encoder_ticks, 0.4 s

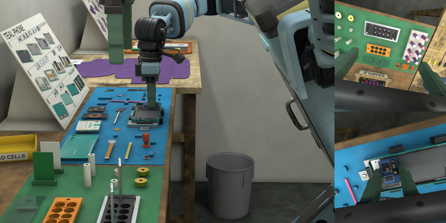R joints 133 57 -112 118 -88 77 -121, 453 -272 37, 0 0 -100, 0 100 0, 31. L joints 14 128 30 92 127 -96 20, 451 421 322, 0 0 -100, 0 100 0, 110. Torso joints 366. Base. Camera 346 1258 477, 4 -95 -29, -100 -4 0
3565,2693,776,3385,1044,2929,675,31,2203,3509,2393,3097,3495,951,2278,110,366,0,0,2048

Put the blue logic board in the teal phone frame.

3557,2697,779,3383,1046,2915,669,29,2203,3509,2393,3097,3495,951,2278,110,366,0,0,2048
